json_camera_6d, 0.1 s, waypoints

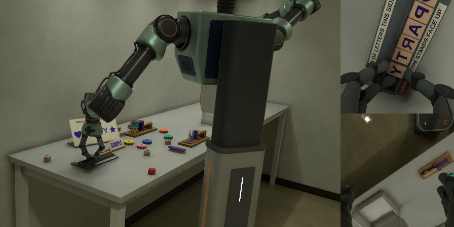R 420 -222 1969, -8 97 22, -90 3 -44, 126, tips 0 -75 146, 12 74 147, -12 74 147. L -333 176 1566, -8 97 23, 97 13 -21, 15, tips 0 18 145, 12 -19 147, -12 -10 144. Base. Camera 1346, 8 -97 -22
{"right": {"position": [0.420, -0.222, 1.969], "rotation": [0.438, 0.234, -0.868, -0.895, 0.027, -0.444], "gripper": 0.126, "thumb": [0.000, -0.075, 0.146], "index": [0.012, 0.074, 0.147], "middle": [-0.012, 0.074, 0.147]}, "left": {"position": [-0.333, 0.176, 1.566], "rotation": [0.237, -0.205, 0.950, 0.968, 0.130, -0.213], "gripper": 0.015, "thumb": [0.000, 0.018, 0.145], "index": [0.012, -0.019, 0.147], "middle": [-0.012, -0.010, 0.144]}, "base": [0.000, 0.000, 0.000]}

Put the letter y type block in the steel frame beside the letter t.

{"right": {"position": [0.420, -0.222, 1.970], "rotation": [0.438, 0.235, -0.868, -0.895, 0.027, -0.444], "gripper": 0.126, "thumb": [0.000, -0.075, 0.146], "index": [0.012, 0.074, 0.147], "middle": [-0.012, 0.074, 0.147]}, "left": {"position": [-0.331, 0.177, 1.567], "rotation": [0.238, -0.219, 0.946, 0.966, 0.154, -0.207], "gripper": 0.002, "thumb": [0.000, 0.011, 0.142], "index": [0.012, -0.008, 0.143], "middle": [-0.012, -0.010, 0.145]}, "base": [0.000, 0.000, 0.000]}
